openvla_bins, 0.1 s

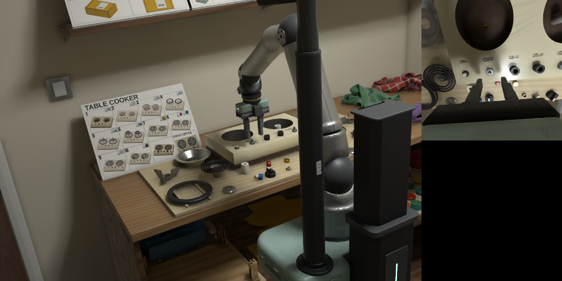R 157 -25 1576, 11 92 37, 90 -25 36, 42. Base. Camera 690, -11 -93 -36

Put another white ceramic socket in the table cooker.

120 137 115 128 128 128 97 128 128 128
